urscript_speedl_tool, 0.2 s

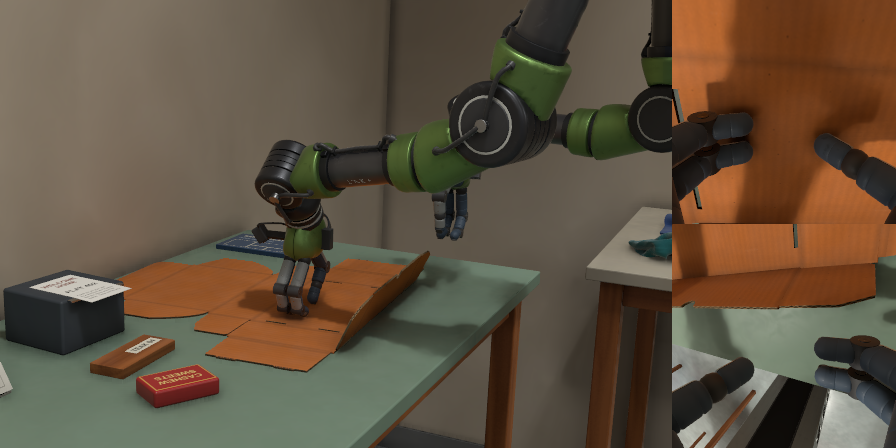R 184 356 1498, -14 91 -38, 33 40 85, 42, tips 0 -30 130, 12 29 130, -12 29 130. L -37 451 1391, 0 100 2, 38 -2 92, 42, tips 0 30 129, 12 -30 130, -12 -29 130. Base. Camera 455, 1 22 98, 100 -3 0

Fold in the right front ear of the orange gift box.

speedl(in_tool([0.001, 0.007, 0.011, 0.01, 0.00, 0.00]), a=5) # right
rq_move(170) # right
set_thumb([0.000, 0.000, 0.000]) # right
set_index([0.000, 0.000, 0.000]) # right
set_middle([0.000, 0.000, 0.000]) # right
speedl(in_tool([0.000, 0.000, 0.000, 0.00, 0.00, 0.00]), a=5) # left
rq_move(145) # left
set_thumb([0.000, 0.000, 0.000]) # left
set_index([0.000, 0.000, 0.000]) # left
set_middle([0.000, 0.000, 0.000]) # left
set_base([0.000, 0.000, 0.00])
